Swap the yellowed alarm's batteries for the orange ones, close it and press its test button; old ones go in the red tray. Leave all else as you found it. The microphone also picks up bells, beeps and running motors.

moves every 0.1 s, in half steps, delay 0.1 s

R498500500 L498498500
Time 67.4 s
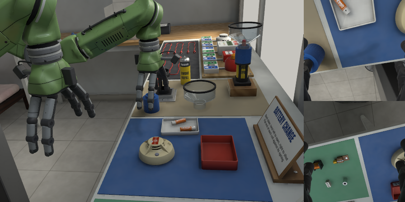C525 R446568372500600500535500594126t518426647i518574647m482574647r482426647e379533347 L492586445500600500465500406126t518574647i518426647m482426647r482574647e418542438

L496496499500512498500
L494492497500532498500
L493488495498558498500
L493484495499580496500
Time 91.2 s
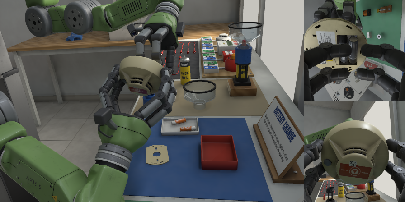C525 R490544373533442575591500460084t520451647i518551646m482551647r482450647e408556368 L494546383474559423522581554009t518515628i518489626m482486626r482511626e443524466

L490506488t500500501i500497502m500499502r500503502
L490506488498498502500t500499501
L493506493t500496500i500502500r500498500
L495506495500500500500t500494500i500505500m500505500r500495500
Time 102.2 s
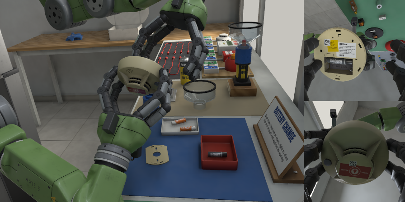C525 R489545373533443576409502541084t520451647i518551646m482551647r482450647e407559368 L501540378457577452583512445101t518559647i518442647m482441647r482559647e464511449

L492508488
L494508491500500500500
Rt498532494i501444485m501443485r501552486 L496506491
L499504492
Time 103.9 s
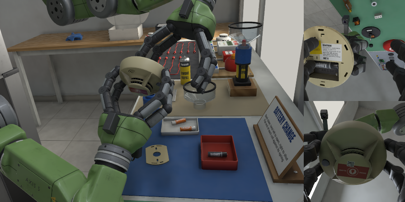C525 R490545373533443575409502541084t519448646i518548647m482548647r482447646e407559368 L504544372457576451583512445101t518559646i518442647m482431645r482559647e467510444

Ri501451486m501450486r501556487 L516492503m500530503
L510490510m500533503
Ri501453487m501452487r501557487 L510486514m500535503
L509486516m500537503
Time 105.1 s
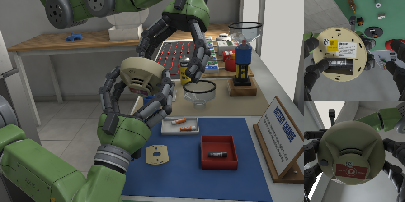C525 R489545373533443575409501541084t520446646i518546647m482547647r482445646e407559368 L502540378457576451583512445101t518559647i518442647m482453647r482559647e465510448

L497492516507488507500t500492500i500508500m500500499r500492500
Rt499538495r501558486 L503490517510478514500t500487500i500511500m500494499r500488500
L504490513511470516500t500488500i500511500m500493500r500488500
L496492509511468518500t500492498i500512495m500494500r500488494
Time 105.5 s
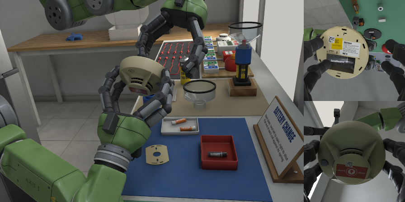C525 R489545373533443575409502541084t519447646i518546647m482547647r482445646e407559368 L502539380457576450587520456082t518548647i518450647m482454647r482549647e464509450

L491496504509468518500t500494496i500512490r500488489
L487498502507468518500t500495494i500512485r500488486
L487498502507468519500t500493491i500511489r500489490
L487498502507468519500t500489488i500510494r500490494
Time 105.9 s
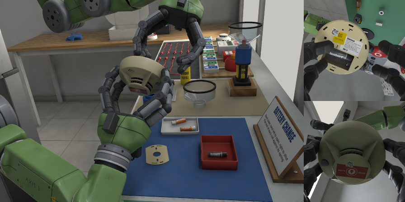C525 R489545374533443576409502541084t520447646i518547647m482547647r482446646e407559368 L500538381460573445591535480056t518539641i518467634m482450647r482533634e461510453

L489498502507468519500t500490491i500510498r500491498
L490500500506468521500i500506499
L488500500504470521500t500497499i500506500r500495500
Re504496499 L488498500504470521500t500497500i500504500e486518510
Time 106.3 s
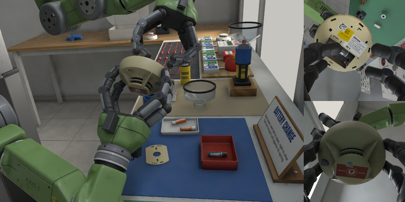C525 R489545374533443576409502541084t520447646i518547647m482547647r482446646e407559368 L499538380462570440588548502036t518528631i518476631m482450647r482523631e457513456

L487498502504470521500t500496500r500498500
L487500502504470523500t500496500
L487500502504472523500t500494500
L488498500504472523500t500496499i500503499m500505500r500497499
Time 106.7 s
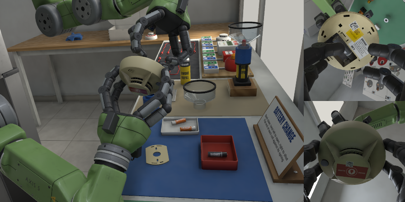C525 R489545374533443576409502541084t520447646i518547647m482547647r482446646e407558368 L496538380466566433573563525027t518524631i518480631m482450647r482521631e452516458

L488500500504472525500t500501500i500500499m500502500r500499500
L488500500504472525500t500499500i500499500m500507498
L490498500504472525500t500500501m500511490r500501500
L488498500504472525500t500499500m500512487r500501500
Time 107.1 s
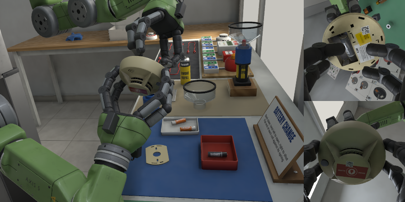C525 R489545374533443576409502541084t520447646i518547647m482547647r482446646e407558368 L494538379469562428556573539025t518522631i518481630m482454646r482519630e448518461

Re502496498 L487500502502472525500m500512487e484522509
L487500502502474525500m500511492e486524510
Re502496498 L490500500502480521500t500499500m500510497e491520506
L492500501501486514500m500506499e495516503
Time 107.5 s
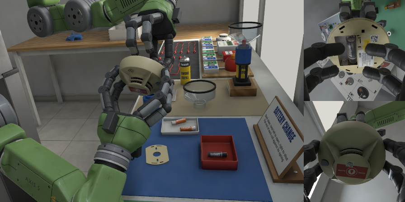C525 R489544374533443576409502541084t520447646i518547647m482547647r482446646e407558368 L492538379473558423532581550024t518521631i518480630m482470631r482520630e444521463

L496500501499492508500m500505500e498510502
Lt500501499i500502499m500502499r500498499
L498498502500500500500t500498499i500506498m500505498r500494498
L498498502t500501500i500501500m500501500r500499500
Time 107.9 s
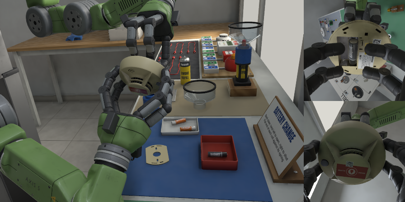C525 R489545374533443576409502541084t520447646i518547647m482547647r482446646e407558368 L492538378474556422522582552024t518520630i518480630m482477631r482520630e443524464

Lt500498499i500503499m500504499r500497499
L497502495500502500500t500501500i500497501m500501501r500503501
L494504489498504502500t500499501i500499501m500502501r500502501
L494506489t500499500i500501500m500501500r500499500
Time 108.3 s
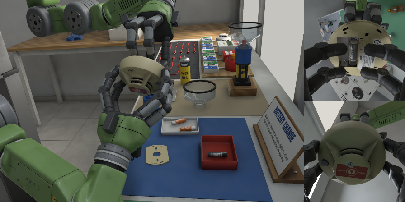C525 R489545374533443576409502541084t520447646i518547647m482547647r482446646e407558368 L491539377473557422523582552021t518519630i518482630m482481630r482518630e443524464

L493506493t500497501i500502501m500502501r500498501
L495504495t500495500i500504500m500505500r500496500
Rt499538495i500452486m500451486r500559486 Li500504500r500496500
L496500499t500496500i500505500m500505500r500495500
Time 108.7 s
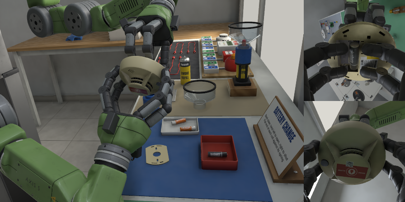C525 R489545374533443576409502541084t520447646i518547647m482547647r482446646e407558368 L491540375472556422523583551014t518515630i518485630m482484631r482515630e443524463

Lt500497500i500505500m500505500r500495500
Lt500497500i500505500m500505500r500495500
Lt500502500i500499500m500505500r500495500
Lm500505500r500495500
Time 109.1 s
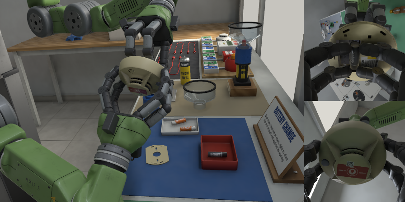C525 R489545373533443576409502541084t520448646i518547647m482548647r482447646e407558368 L490540375472556422523583551008t518513631i518488631m482490631r482510630e443524463

Lm500505500r500495500
Lt500498499i500503499m500501499r500499499
Lt500495498i500507497m500505497r500496497
L499496506t500495498i500507497m500505496
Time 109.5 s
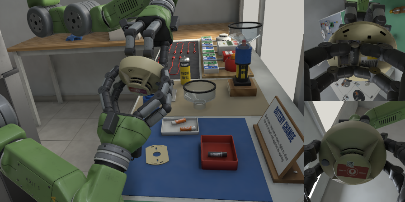C525 R489545374533443576409502541084t520448646i518547647m482548647r482447646e407558368 L490540375472556422523583551009t518513630i518488630m482493631r482506630e443524463

L500494510i500507497r500495497
L501492514t500495498i500508496m500505497r500494497
L503488519i500509496m500506497
L504484523t500493497i500510495m500507496r500493496
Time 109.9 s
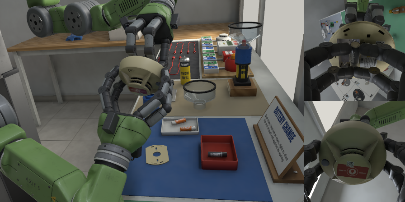C525 R489545374533443576409502541084t520448646i518548647m482548647r482447646e407558368 L491539377472556422523583551008t518513631i518488631m482494630r482506629e443524463

L506482525
L508482524t500492495i500512493m500509495r500491495
L508484522
L504488513
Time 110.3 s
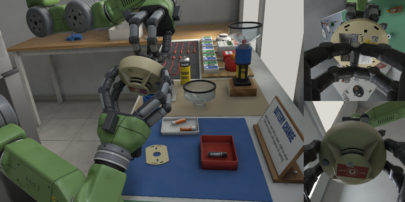C525 R489545374533443576409502541084t520448646i518548647m482548647r482447646e407558368 L493535382473556422522583551008t518513631i518488631m482494630r482506629e444523465

hold
hold
hold
hold
Re502496498 L509504530511500498500e512504502
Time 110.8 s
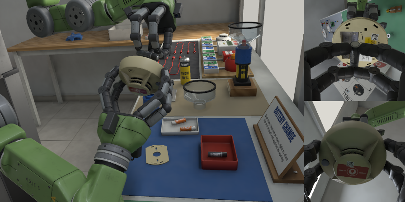C525 R489545374533443576409502541084t520448646i518548647m482548647r482447646e407558368 L493534383472556422523583551008t518513631i518488631m482494630r482505629e444522465

L522512557519500495500e517498505
L535528563526496491500e515492505
L541542556533492486500e512494500
L539554544534488482500
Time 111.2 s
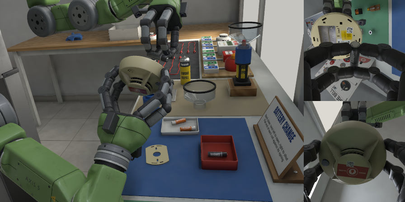C525 R489545374533443576409502541084t520448646i518548647m482548647r482447646e408558368 L499540394477569431525573564008t518513631i518488631m482494630r482505629e446521467

L537560529534486480500
L536564523532486479500
L537564521533486477500
L534570516533484477500
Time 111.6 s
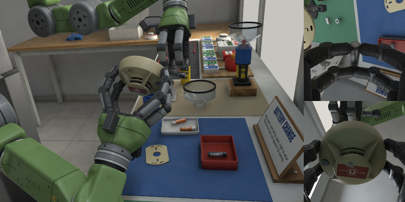C525 R489545374533443576409502541084t520448646i518548647m482548647r482447646e407558368 L508554401494586449527551582008t518513631i518488631m482494630r482505629e446524465

L533574510533484477500
L530580503533484477500
L527584499531484475500
L525586496531486475500
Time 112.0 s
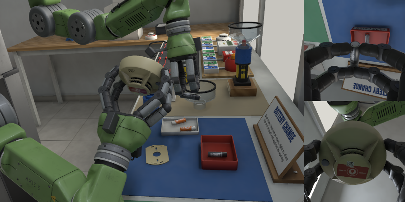C525 R489545374533443576409502541084t520448646i518548647m482548647r482447646e407558368 L516571403512595472522525594008t518513631i518488631m482494630r482505629e445531461

L525582496529486475500
L519566497524488480500
L513546498517492487500
L506522499508496491500
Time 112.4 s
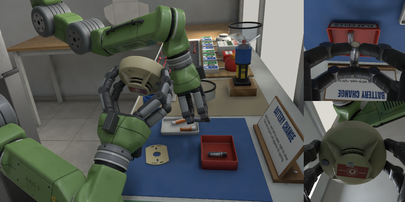C525 R489545373533443576409502541084t520448646i518548647m482548647r482447646e407558368 L522587403528596494515502599008t518513631i518488631m482494630r482505629e444537456

hold
hold
hold
L508510499
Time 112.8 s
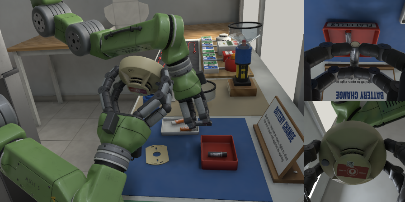C525 R489545374533443576409502541084t520448646i518548647m482548647r482447646e407558368 L523589403530595496514500599008t518513631i518488631m482494630r482505629e444538454

L520522500500502500500
L529530499
L531534497498502500500
L529538499498504500500
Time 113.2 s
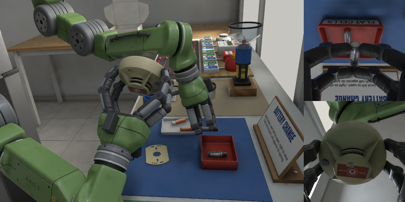C525 R489545373533443576409502541084t520448646i518548647m482548647r482447646e407558368 L528595403530595496515500599008t518513631i518488631m482494630r482505629e447537453

L524540500
L514544501498502498500
L506544501
L500534502
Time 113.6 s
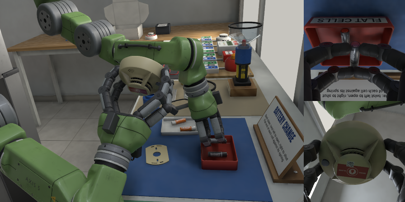C525 R489545374533443576409502541084t520448646i518548647m482548647r482447646e407558368 L533605402530595495517500599008t518513631i518488631m482494630r482505629e451538452

L498520502t500493496i500509496m500507496r500493496
L498508500t500498499i500503499m500503499r500497499
Lt500501500i500499500m500499500r500501500
Lt500502500
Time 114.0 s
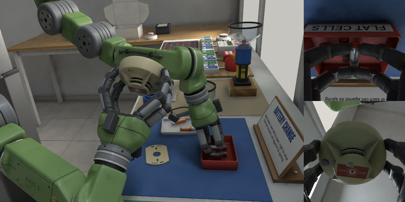C525 R489545374533443576409502541084t520448646i518548647m482548647r482447646e407558368 L533609402531595494517500599008t518512631i518488632m482494630r482506630e452539451

Lt500503500i500498500m500498500r500502500
Lt500506500i500494500m500491500r500509500
Lt500503499i500495499r500509500
Li500497499
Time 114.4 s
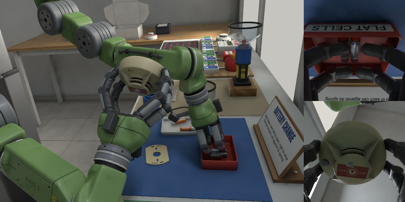C525 R489545374533443576409502541084t520448646i518548647m482548647r482447646e407558368 L533609402531595494517500599016t518517631i518485631m482488630r482511630e452539451

Lr500504501
hold
L497496504
L497486504
L500470502
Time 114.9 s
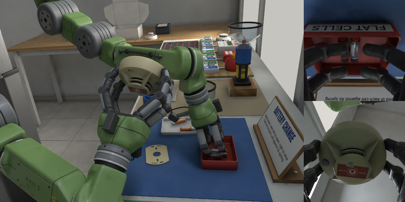C525 R489545373533443576409502541084t520448646i518548647m482548647r482447646e407558368 L533608402531595494517500599018t518517630i518483630m482484630r482517631e451539451

L500450502
L498436502
L498430502
L498432502
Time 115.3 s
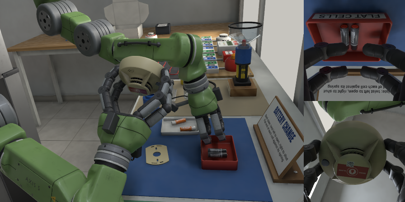C525 R489545373533443576409502541084t520448646i518548647m482548647r482447646e407558368 L533599402531595494517500599018t518517630i518483630m482484630r482517631e451537452

L498448502
L500464502
Rt499538495i499451486m499451486r499559486 L500482502
hold
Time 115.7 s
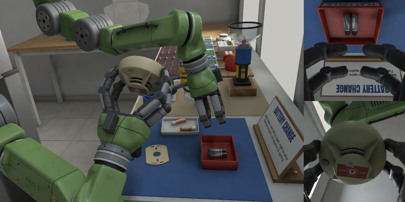C525 R489545374533443576409502541084t520448646i518548647m482548647r482447646e407558368 L533587402531595494517500599018t518517630i518483630m482484630r482517631e451534452

L498498502
Ri499450485m499449485r499557486
Lt500500501m500499501
Lt500506506i500494506m500493506r500507506
Lt500523516i500476516m500476516r500524516
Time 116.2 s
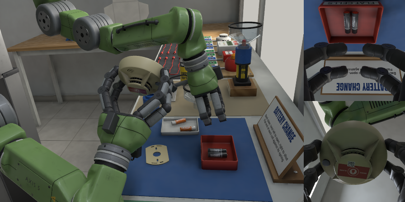C525 R489545374533443576409502541084t520449646i518549647m482549647r482448647e407558368 L533587402531595494517500599019t518518631i518483631m482483631r482517631e451533452

Lt500539516i500456516m500456516r500544516
Lt500544508i500452508m500452508r500547508
Lt500532501i500467500m500467500r500533500
Lt500518498
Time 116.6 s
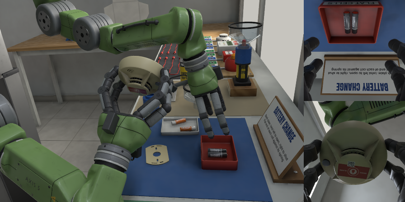C525 R489545373533443576409502541084t520449646i518549647m482549647r482448647e407558368 L533587402531595494517500599112t518563648i518435648m482435648r482565649e451533452

Lt500507499
hold
Lt500494500i500503500m500503500r500498500
L497500508500500502500t500487500i500509500m500509500r500492500
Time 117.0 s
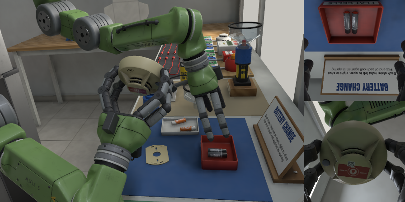C525 R489545374533443576409502541084t520449646i518549647m482549647r482448647e407558368 L533587402531595494517500599126t518574647i518427646m482427647r482573647e451533452

L494500511499498504500i500512500m500512500r500489500
L491502517501496506500t500491500i500511500m500511500r500489500
L488502520501496508500t500494500i500511500m500511500r500490500
L488502520499496508500t500495500i500512500m500511500r500490500
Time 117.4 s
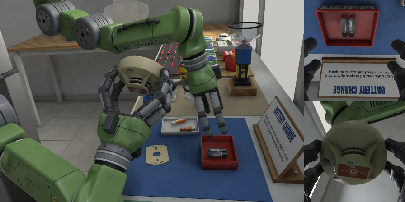C525 R489545373533443576409502541084t520449646i518549647m482549647r482448647e407558368 L531587404527596495515501599103t518559647i518440647m482440647r482561647e451533452

L488504520499496508500t500496500i500511500m500511500r500490500
L490502521501496508500t500494500i500511500m500511500r500490500
L491502519501496508500t500493500i500512500m500511500r500490500
L489502518501496508500t500492500i500512500m500511500r500489500
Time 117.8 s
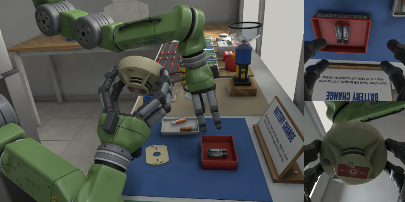C525 R489545374533443576409502541084t520449646i518549647m482549647r482448647e407558368 L529588408522597495513502599085t518554647i518453647m482452647r482550647e451533454

L488504520501496508500t500492500i500512500m500512500r500489500
L488504520501496508500t500492500i500512500m500512500r500489500
L488502520501496508500t500492500i500512500m500512500r500488500
L488502520501498506500t500490500i500512500m500513500r500488500
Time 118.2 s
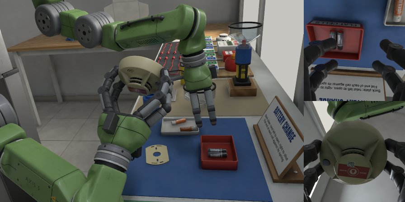C525 R489545373533443576409502541084t520449646i518549647m482549647r482448647e407558368 L527589412516599496509502600060t518543647i518467647m482466647r482537647e451533456

L490502521501498508500t500488500i500511500m500512500r500487500
L491502519499496508500t500487500i500506500m500506500r500489500
L489502518501496508500t500487499i500504499m500504499r500494499
L488504520501496508500t500497499i500504499m500504499r500496499
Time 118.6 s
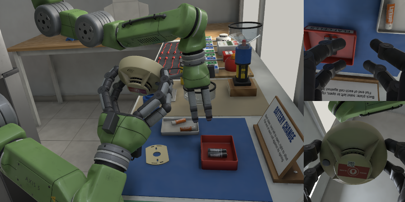C525 R489545374533443576409502541084t520449646i518549647m482549647r482448647e407558368 L524590416510599496506503600031t518527647i518480647m482480647r482521647e451532458

L490502521501496508500t500496498i500509497m500509497r500491497
Ri499450485m499449485r499557486 L488504520501496508500t500495500i500500501m500501500r500499500
Ri499450485m499449485r499557486 L488504520501496506500t500496501i500498501m500498501
Ri499450485m499449485r499557486 L489504518501496506500t500497501
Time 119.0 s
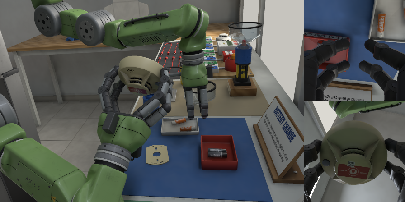C525 R489545374533443576409502541084t520449646i518549647m482549647r482448647e407558368 L522591420505600497504503600020t518522646i518486645m482486645r482515645e452532459

Ri499450485m499449485r499557486 L489502518501496508500t500498499i500503499m500503499r500496499
Ri499450486m499449486r499557486 L488502520501496508500t500499500i500499500m500499500r500501500e507500505
Ri499450486m499449486r499557486 L490502521501496508500e505502505
Ri499450486m499449486r499557486 L489504518501496508500r500502501e506498503
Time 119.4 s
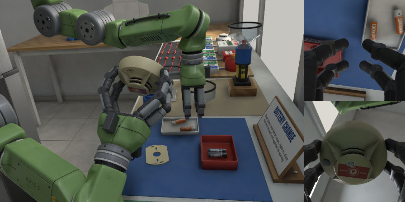C525 R489545374533443576409502541084t520449646i518549647m482549647r482448647e407558368 L520592424499600497500503600019t518518646i518483646m482484646r482517646e452532461

Ri499450485m499449485r499557486 L489502518503496509500e506496503
Ri499450485m499449485r499557486 L488502520503496509500
Ri499450486m499449486r499557486 L490504521501496506500
Ri499450486m499449486r499557486 L489504518501496506500
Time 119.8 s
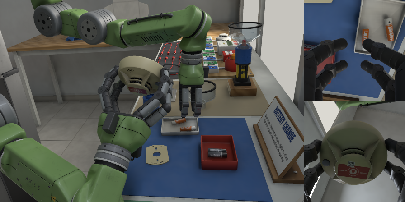C525 R489545374533443576409502541084t520449646i518549647m482549647r482448647e407558368 L518593428492600498497501600020t518519647i518482646m482482646r482518647e452531462

Ri499450486m499449486r499557486 L488502520501496508500
Ri499450486m499449486r499557486 L488502520501496508500
Ri499450486m499449486r499557486 L489504518501496508500
Ri499450486m499449486r499557486 L491504515503498507500
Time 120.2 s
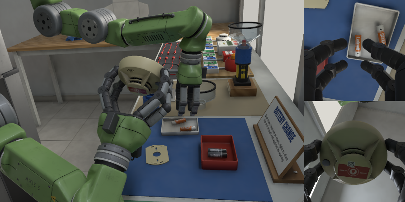C525 R489545374533443576409502541084t520449646i518549647m482549647r482448647e407558368 L516594432488599498494501600020t518519647i518482646m482482646r482518647e452531464

Ri499450486m499449486r499557486 L494500509501498504500
Ri499450486m499449486r499557486 L495500505
Ri499450486m499449486r499557486
Ri499450486m499449486r499557486
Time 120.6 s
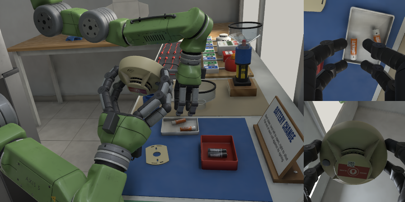C525 R489545374533443576409502541084t520449646i518549647m482549647r482448647e407558368 L514595434484599499492500600020t518519647i518482646m482482646r482518647e453530465

Ri499450486m499449486r499557486
Ri499450486m498449486r498557486 L500500502500500498500
Ri498450486m498449486r498557486 L501512504502500490500
Ri498450486m498449486r498557486 L501526506501500482500
Ri498450485m498449485r498557486 L501536506500502480500
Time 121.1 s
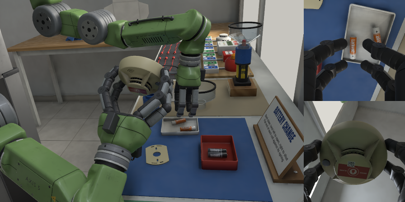C525 R489545374533443576409502541084t520449646i518549647m482549647r482448647e407558368 L515597434489599500492499600020t518519647i518482646m482482646r482518647e451532465

Ri498450485m498449485r498557486 L501542504500502480500
Ri498450486m498449486r498557486 L499538504
Ri498450486m498449486r498557486 L498530502501500496500
Ri498450486m498449486r498557486 L500520500
